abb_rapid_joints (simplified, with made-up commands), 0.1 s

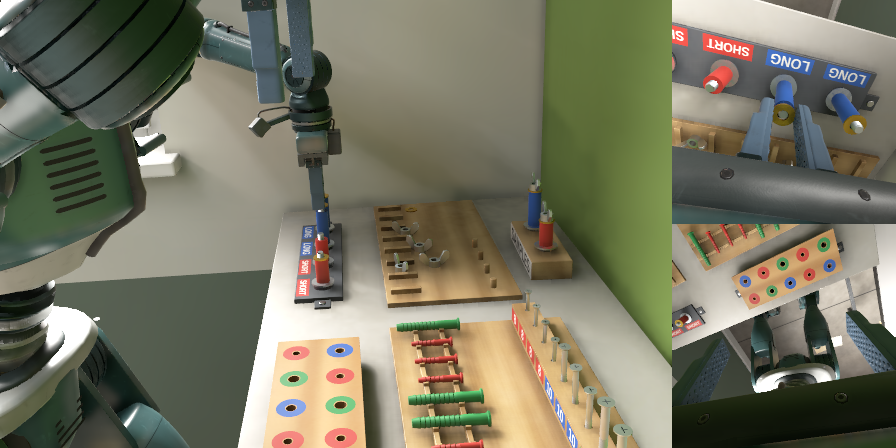R joints 113 20 -68 97 -62 115 -92, 349 -50 1229, 0 0 -100, 0 -100 0, 110. L joints 59 109 -71 132 91 -76 34, 256 427 945, 0 0 -100, -18 98 0, 20. Torso joints 402. Base. Camera 512 -681 1333, -19 92 -36, 98 18 -7
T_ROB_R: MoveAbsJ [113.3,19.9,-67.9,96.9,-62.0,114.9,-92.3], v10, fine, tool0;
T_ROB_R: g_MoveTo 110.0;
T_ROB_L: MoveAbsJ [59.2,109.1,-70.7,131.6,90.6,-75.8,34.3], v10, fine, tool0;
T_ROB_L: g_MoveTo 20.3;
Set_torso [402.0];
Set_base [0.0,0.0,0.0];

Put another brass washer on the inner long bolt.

T_ROB_L: MoveAbsJ [58.6,108.9,-71.5,131.5,89.7,-74.7,34.5], v40, fine, tool0;
T_ROB_L: g_MoveTo 0.3;
